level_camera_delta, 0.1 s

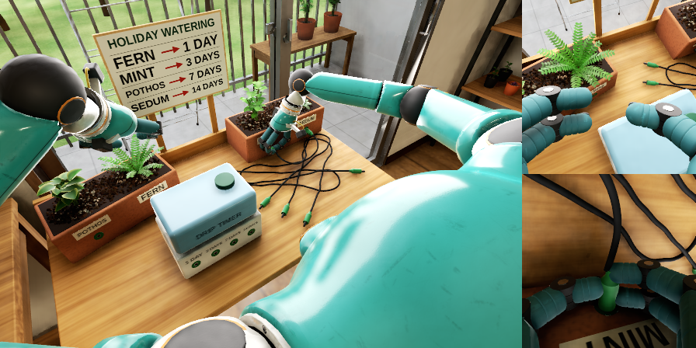R 18 585 707, -36 93 -11, -68 -34 -64, 4, tips 0 -12 129, 12 7 130, -12 11 131. L -244 311 424, -9 74 67, 99 0 14, 26, tips 0 22 129, 12 -21 130, -12 -21 130. Base. Camera 616, -2 70 72, 100 2 0

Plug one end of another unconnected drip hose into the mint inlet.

R501500500501500500496t500515490i500488492m500485491 L499501502500500500499t500500500i500500500m500500500 B500500500
